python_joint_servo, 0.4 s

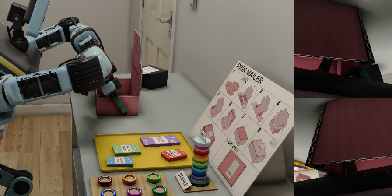R joints 150 25 -101 117 71 -86 93, 551 -86 27, 56 -10 -82, 4 99 -10, 14. L joints 149 38 -100 121 71 -84 80, 556 147 28, 54 6 -84, 5 99 11, 45. Torso joints 204. Base. Camera 330 -1576 599, 19 92 -33, 98 -19 5
right.servo_j([2.614, 0.440, -1.771, 2.039, 1.245, -1.510, 1.629])
right.gripper.move(0.014)
left.servo_j([2.592, 0.659, -1.751, 2.115, 1.233, -1.459, 1.402])
left.gripper.move(0.045)
torso.move(0.204)
base.move(0.000, 0.000, 0.000)

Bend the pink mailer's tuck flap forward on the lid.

right.servo_j([2.619, 0.413, -1.797, 2.034, 1.228, -1.521, 1.644])
right.gripper.move(0.009)
left.servo_j([2.648, 0.757, -1.587, 2.170, 1.358, -1.496, 1.201])
